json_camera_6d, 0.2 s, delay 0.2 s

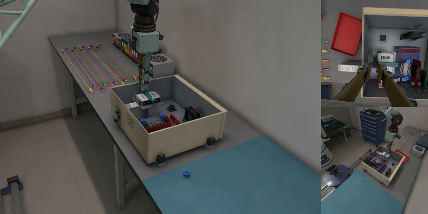R -75 -104 1209, -5 85 52, 40 50 -77, 21. Base. Camera 1512, 5 -85 -52
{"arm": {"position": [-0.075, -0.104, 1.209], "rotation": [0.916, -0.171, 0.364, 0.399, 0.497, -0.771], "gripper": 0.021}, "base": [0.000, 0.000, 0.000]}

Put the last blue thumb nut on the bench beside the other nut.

{"arm": {"position": [-0.075, -0.106, 1.208], "rotation": [0.568, -0.411, 0.713, 0.822, 0.328, -0.465], "gripper": 0.014}, "base": [0.000, 0.000, 0.000]}
